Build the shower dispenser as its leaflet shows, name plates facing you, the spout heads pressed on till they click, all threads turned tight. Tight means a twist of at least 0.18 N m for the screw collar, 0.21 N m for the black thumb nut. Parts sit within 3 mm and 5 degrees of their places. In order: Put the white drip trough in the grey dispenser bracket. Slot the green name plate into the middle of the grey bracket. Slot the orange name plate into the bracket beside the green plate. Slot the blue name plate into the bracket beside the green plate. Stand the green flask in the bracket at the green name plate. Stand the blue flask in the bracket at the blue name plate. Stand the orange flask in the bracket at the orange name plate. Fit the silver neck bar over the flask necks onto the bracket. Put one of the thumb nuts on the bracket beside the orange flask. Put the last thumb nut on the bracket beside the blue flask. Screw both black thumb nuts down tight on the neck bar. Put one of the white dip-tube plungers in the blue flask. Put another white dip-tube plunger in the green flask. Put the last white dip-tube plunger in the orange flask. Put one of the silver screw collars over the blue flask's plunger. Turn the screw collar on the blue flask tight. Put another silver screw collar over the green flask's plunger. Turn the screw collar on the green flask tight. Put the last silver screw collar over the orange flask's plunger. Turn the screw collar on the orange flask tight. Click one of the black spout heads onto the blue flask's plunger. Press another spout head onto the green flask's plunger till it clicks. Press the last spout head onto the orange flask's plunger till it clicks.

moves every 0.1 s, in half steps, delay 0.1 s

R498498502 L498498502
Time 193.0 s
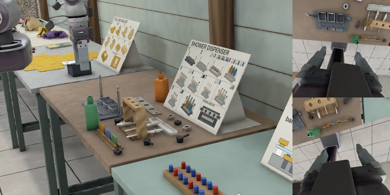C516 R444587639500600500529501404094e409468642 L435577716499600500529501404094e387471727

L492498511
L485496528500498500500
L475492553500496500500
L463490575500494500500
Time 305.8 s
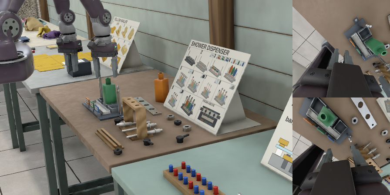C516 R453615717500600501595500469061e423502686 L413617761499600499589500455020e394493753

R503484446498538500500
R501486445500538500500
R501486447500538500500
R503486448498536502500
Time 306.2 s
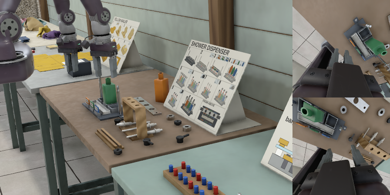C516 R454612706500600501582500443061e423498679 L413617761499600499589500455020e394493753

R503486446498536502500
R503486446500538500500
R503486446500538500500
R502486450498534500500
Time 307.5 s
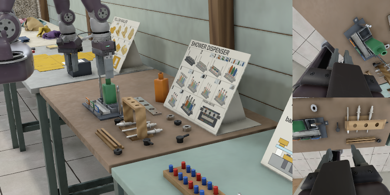C516 R456608687500600500548500412061e422492667 L413617761499600500589501455020e394493753

B506497501
B516493504
B527488506
B537483508
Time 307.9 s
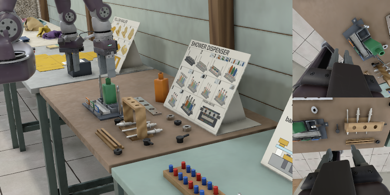C516 R459607687501600500549500413061e425492667 L416616761500600500590500456020e397493753

B546479510
B553477512
R500500498 B558475513
B559474513
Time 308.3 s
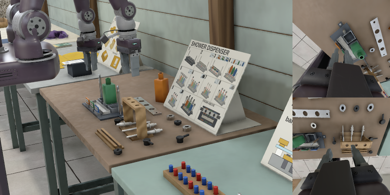C516 R486608688500600500552500415061e453492667 L440616760499600500591500459020e421493752

B560473513
B557475513
B552477512
B546480510
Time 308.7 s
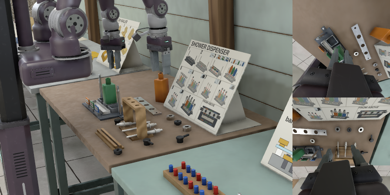C516 R513608690500600500555501417061e480492668 L464617761499600500593501463020e445493751

B537483508
B527488506
B516493504
hold
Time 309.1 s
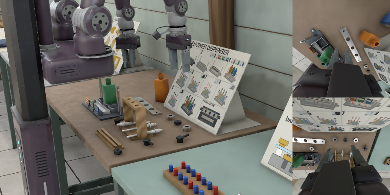C516 R526608691500600501557501418061e493491669 L476617761499600500593501464020e457492751

hold
hold
hold
hold
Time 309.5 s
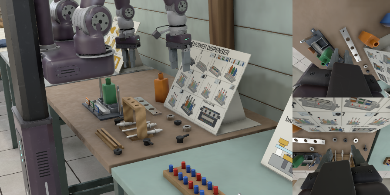C516 R525607692500600500557500418061e494492669 L475616762499600500593500464020e457493751

hold
hold
hold
L508496500500494500540
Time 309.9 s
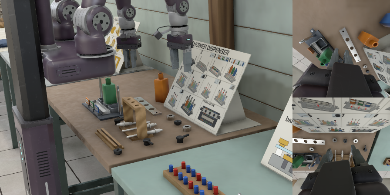C516 R526608692500600500557500418061e494492669 L476617762499600500593501464020e457493751

L524496504500484500540
L539496509500476500540
L553494510500468500515
L559492512501464498500
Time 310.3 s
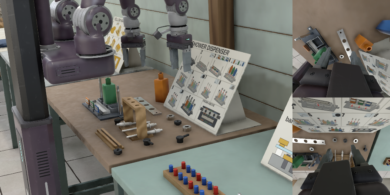C516 R526608692500600500557500418061e494492669 L482616763499600499597501477071e459494751

L559492512501464498500
L559492512500464500500
L561492511500462500500
L561494511501462498500
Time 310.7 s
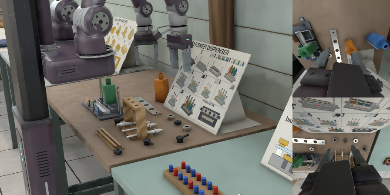C516 R525608692500600500557500418061e494492669 L497614766498600499600502508071e466497752

L561492513501462498500
L561492513501464498500
L561492513501464498500
L561492513501464498500
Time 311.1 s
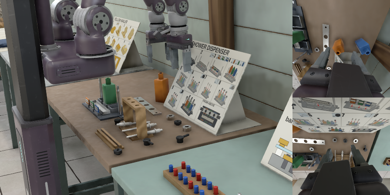C516 R526608692500600500557500418061e494492669 L510613769499600500594501535071e472501752

L563492513501462498500
L561494513501462498500
L559494512501462498500
L561496513501462498500
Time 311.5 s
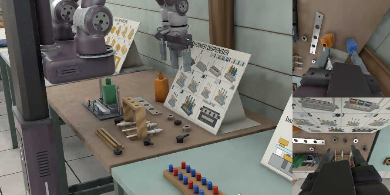C516 R526608692500600500557500418061e494492669 L524612772499600500580501561071e477507754

L559500512501464498500
L549516509501466498500
L533530507501470498500
L518534503501480498500
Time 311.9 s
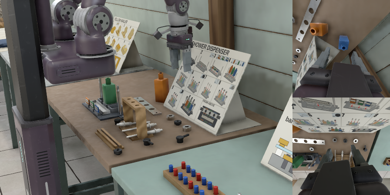C516 R526608692500600500557500418061e494492669 L535615774499600499562501579071e484516755

L506530502
L500516500502498499500
L498504499
L498498499500500500500
